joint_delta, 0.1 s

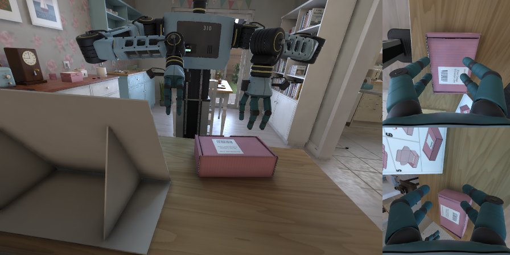R joints 66 40 -82 128 36 -91 -98, 459 -86 174, 57 2 -82, -82 -3 -57, 59, tips 18 -38 131, 19 37 131, -19 37 131, -19 -37 131. L joints 75 42 -81 99 79 -90 -122, 483 161 149, 1 0 -100, 100 4 1, 59, tips 19 38 131, 19 -37 131, -19 -37 131, -19 37 131. Torso joints 757. Base. Camera 984 -50 323, -92 4 -38, 2 100 5

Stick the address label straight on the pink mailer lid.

R501500501500501499500501t500500500i500501500m500501500r500499500 L517631515530539492400501t500500500i500499500m500499500r500501500 B500500500
